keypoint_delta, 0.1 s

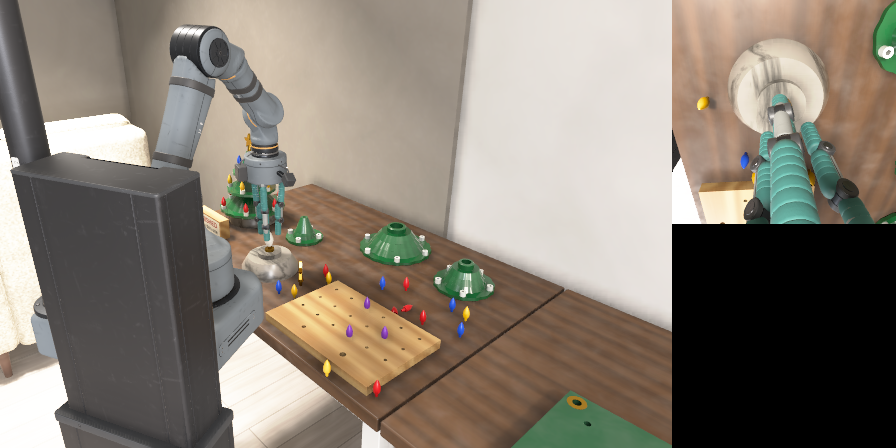R -160 559 1195, 0 100 0, 7 0 100, 34. Base. Camera 664, 1 41 91, 100 -1 0

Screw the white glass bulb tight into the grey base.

R500516500500500500500500500 B500500500
